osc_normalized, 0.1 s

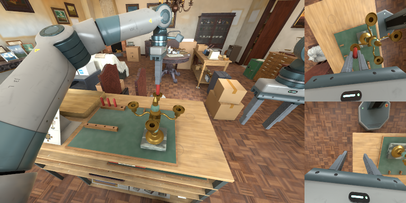R 418 -377 1147, 0 0 -100, 24 97 0, 66. L 635 -9 1208, -3 0 -100, -97 25 3, 19. Base. Camera 142 1 1445, 80 3 -60, 4 -100 0

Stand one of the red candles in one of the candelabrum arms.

[0.000, 0.000, 0.000, 0.000, 0.000, 0.000, -0.04, 0.000, -0.002, -0.022, 0.000, 0.000, 0.000, 0.78, 0.000, 0.000, 0.000]
